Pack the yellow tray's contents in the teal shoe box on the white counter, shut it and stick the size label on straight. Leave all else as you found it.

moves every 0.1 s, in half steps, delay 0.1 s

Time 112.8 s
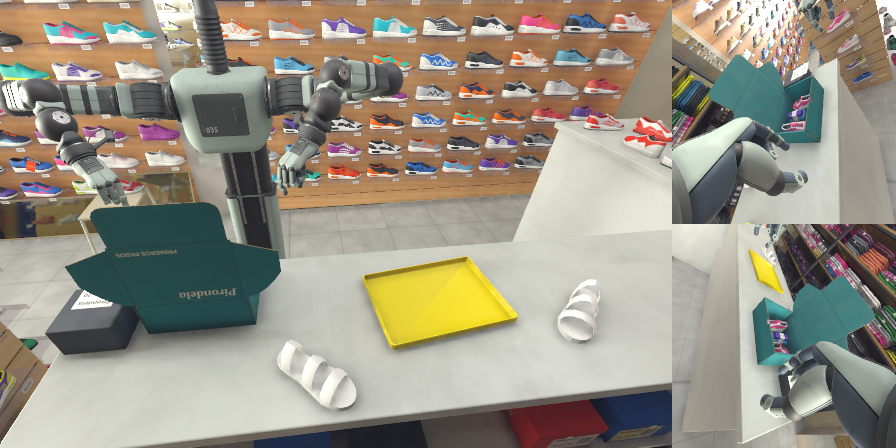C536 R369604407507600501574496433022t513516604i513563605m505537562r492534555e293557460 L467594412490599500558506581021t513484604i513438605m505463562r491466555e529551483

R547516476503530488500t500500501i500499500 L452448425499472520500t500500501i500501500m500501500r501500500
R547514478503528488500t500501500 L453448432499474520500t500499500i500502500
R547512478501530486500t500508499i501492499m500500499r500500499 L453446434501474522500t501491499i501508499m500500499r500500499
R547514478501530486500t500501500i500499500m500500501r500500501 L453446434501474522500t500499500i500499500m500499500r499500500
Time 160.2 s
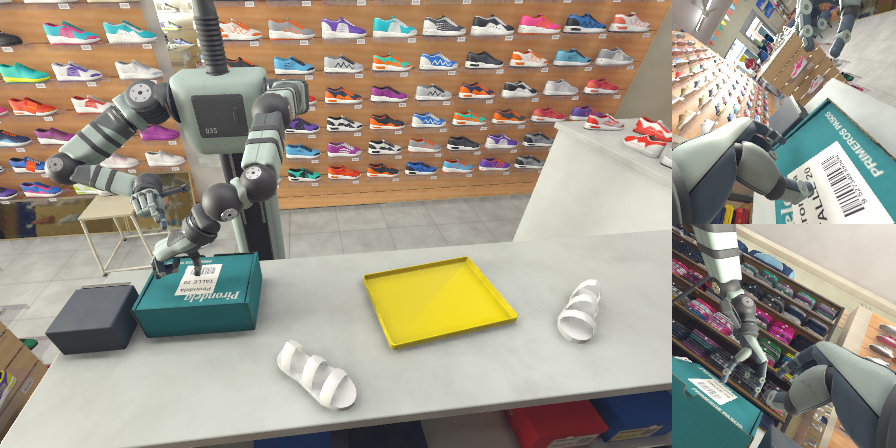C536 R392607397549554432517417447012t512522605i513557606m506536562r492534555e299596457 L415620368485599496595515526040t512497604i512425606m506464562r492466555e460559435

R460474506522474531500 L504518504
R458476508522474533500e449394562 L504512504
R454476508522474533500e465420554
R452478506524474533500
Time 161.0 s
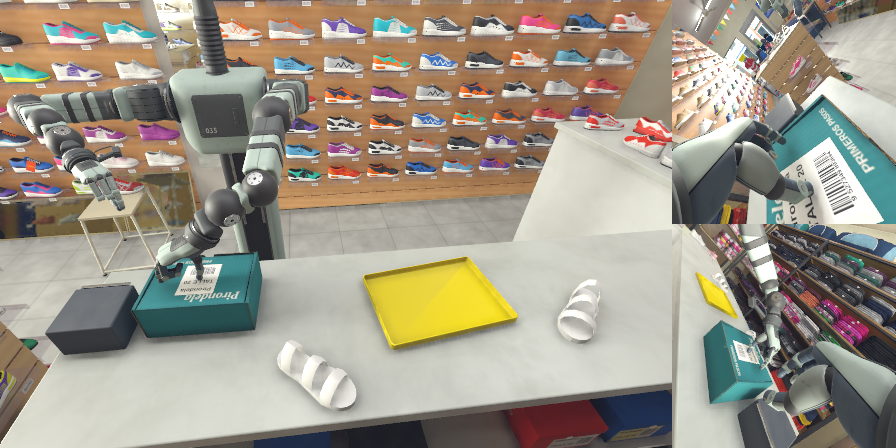C536 R368597400529593476572463442012t512522605i513557606m506536563r492534555e286566472 L415622367486599496595515526040t512497605i512425606m506464562r492466555e460561435

R468484504517482525500 Lt501501500
R482490503511488517500
hold
R500498502
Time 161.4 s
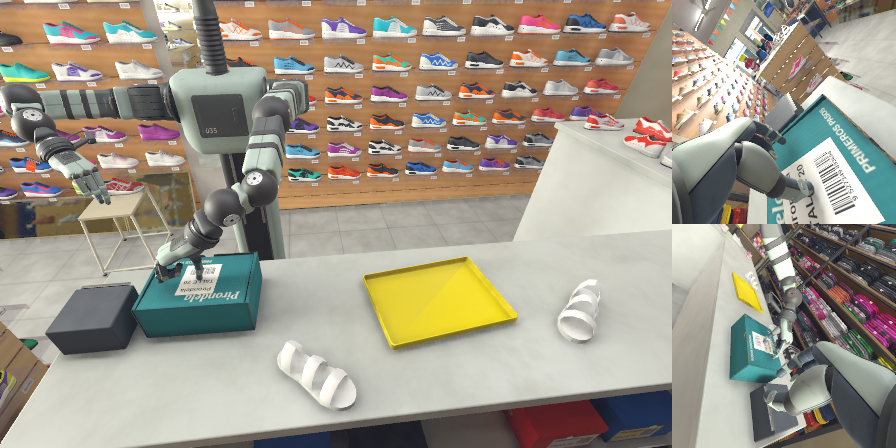C536 R364595400521597485579474445012t512522605i513557606m506536563r492534555e288563468 L415622367486599496595515526040t513496605i512425606m506464562r492466555e460561435

R502500502500500502500
Lt501502500
hold
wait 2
R504500502 Lt501502499
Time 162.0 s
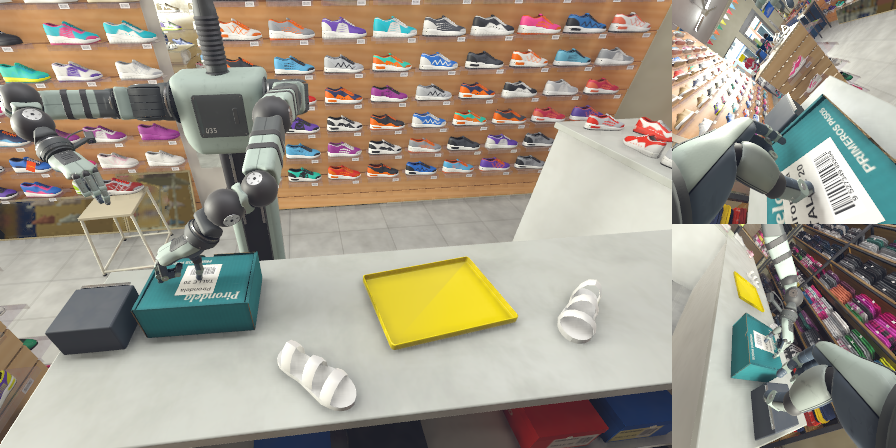C536 R364595400521597485579474445012t512522605i513557606m506536563r492534555e288563468 L415622367486599496595515526040t513497605i512425606m506464562r492466555e460561435

hold
R504498502
R504498502
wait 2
L502494506
L502482506t501502501
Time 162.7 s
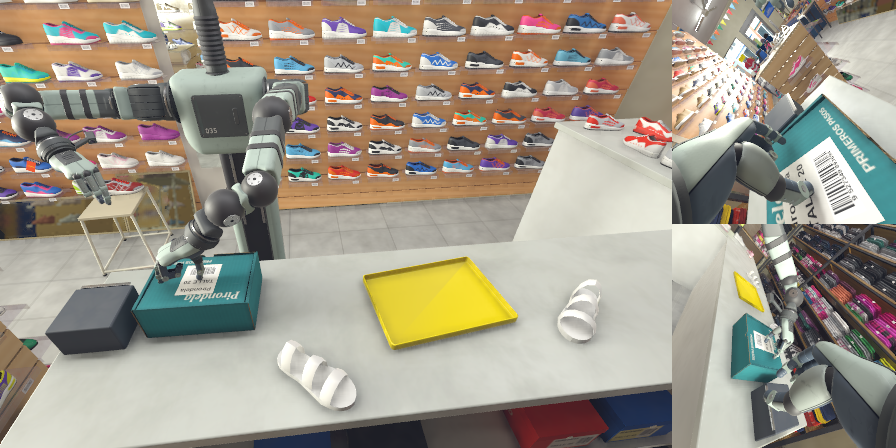C536 R365595400521597485579475445012t512522605i513557606m506536563r492534555e288563468 L415621367485599496595515526041t513498604i512425606m506464562r492466555e460560435

L501476514t500500501
L501480528
L498492538t499498500
L498504542
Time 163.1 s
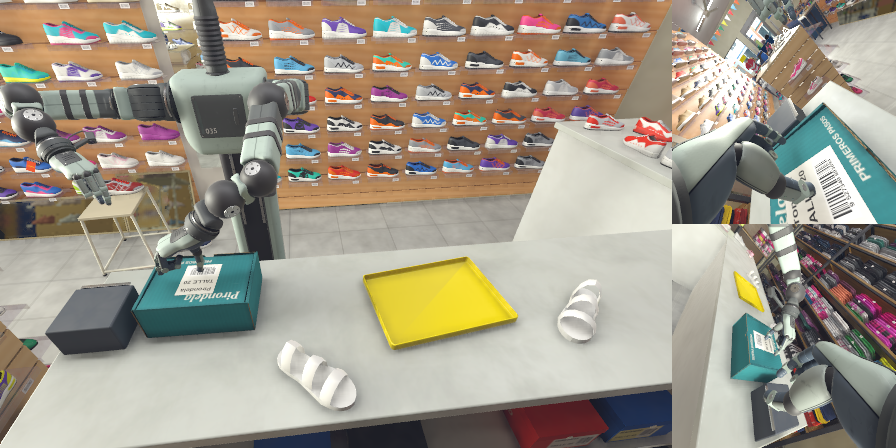C536 R365595400521597485579474445012t512522605i513557606m506536563r492534555e288563468 L415619372485599496595516526041t513498605i512425606m506464562r492466555e457551437

L501514530
L501520512
L502520502
L504516500
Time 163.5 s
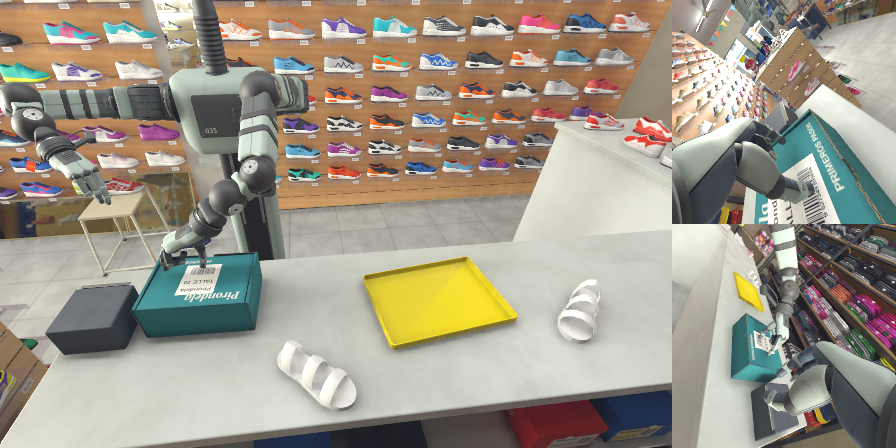C536 R365595400521597485579474445012t512522605i513557606m506536563r492534555e288563468 L414622375485599496595516526040t513497604i512425606m506464562r492466555e454549438

L504510504
hold
L502510502500500500500
Lt500501500
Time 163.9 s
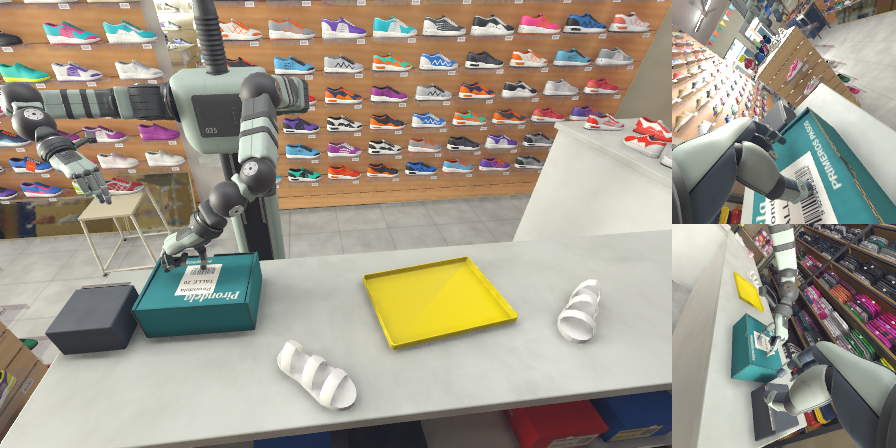C536 R365595400521597485579474445012t512522605i513557606m506536563r492534555e288563468 L414622375486599495595515526040t513496604i512425606m506464562r492466555e454549438

L502508502t500501500
L502496504
L506482504
L521462513500496502500e495468514
